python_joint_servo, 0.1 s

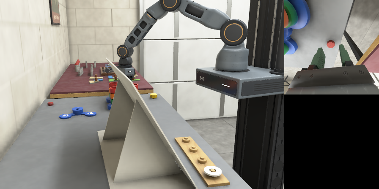R joints 41 57 83 -1 40 -48, 455 -346 57, 0 -1 -100, 13 -99 1, 43. Torso joints 594. Base. Camera 859 952 360, -34 -90 -25, -93 36 -1
arm.servo_j([0.718, 0.989, 1.455, -0.009, 0.696, -0.839])
arm.gripper.move(0.043)
torso.move(0.594)
base.move(0.000, 0.000, 0.000)

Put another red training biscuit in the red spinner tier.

arm.servo_j([0.717, 1.000, 1.452, -0.009, 0.688, -0.837])
